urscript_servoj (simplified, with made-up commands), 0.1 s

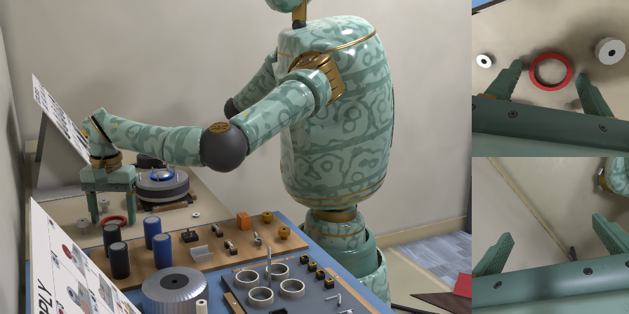R joints 57 22 123 126 83 131 -22, 34 -523 752, -2 -1 -100, 0 100 -1, 110. L joints 79 50 -67 86 112 -114 -28, 563 333 835, 0 0 -100, 99 -13 0, 76. Torso joints 236. Base. Camera 267 1376 1328, 1 -95 -32, -100 0 -3
right: servoj([1.0012, 0.3796, 2.1427, 2.2027, 1.4509, 2.2818, -0.3893])
right: rq_move(0)
left: servoj([1.3774, 0.8740, -1.1759, 1.4932, 1.9627, -1.9810, -0.4926])
left: rq_move(79)
set_torso([0.236])
set_base([0.000, 0.000, 0.0000])

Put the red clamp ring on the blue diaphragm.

left: servoj([1.3769, 0.8720, -1.1760, 1.4893, 1.9617, -1.9804, -0.4947])
left: rq_move(130)
set_base([0.000, 0.000, 0.0003])
